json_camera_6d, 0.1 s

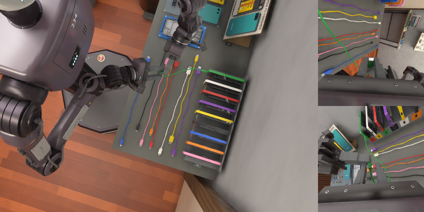R 0 -129 1194, 77 -14 62, -24 84 49, 23. L 29 -134 1192, -38 78 49, -18 46 -87, 16. Base. Camera 1334, 0 -10 -99
{"right": {"position": [0.000, -0.129, 1.194], "rotation": [0.594, 0.522, -0.612, -0.237, 0.841, 0.487], "gripper": 0.023}, "left": {"position": [0.029, -0.134, 1.192], "rotation": [0.910, 0.414, 0.036, -0.175, 0.462, -0.870], "gripper": 0.016}, "base": [0.000, 0.000, 0.000]}

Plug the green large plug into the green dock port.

{"right": {"position": [0.005, -0.130, 1.197], "rotation": [0.591, 0.526, -0.611, -0.243, 0.839, 0.487], "gripper": 0.000}, "left": {"position": [0.030, -0.134, 1.193], "rotation": [0.910, 0.414, 0.036, -0.175, 0.461, -0.870], "gripper": 0.000}, "base": [0.000, 0.000, 0.000]}
